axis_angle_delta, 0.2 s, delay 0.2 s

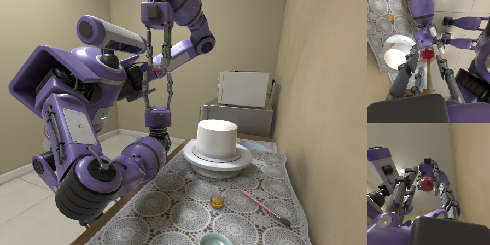R 369 -31 364, 0 0 100, 87 50 0, 62. L 359 -7 421, 0 0 -100, -97 -23 0, 40. Camera 684 -588 391, -35 90 -27, 93 37 3

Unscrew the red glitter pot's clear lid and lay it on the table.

right position: 0.0 -0.1 0.0; gripper: 3.0
left position: 0.0 0.0 -0.9; rotation: -0.13 0.06 0.99 0.1; gripper: 3.0
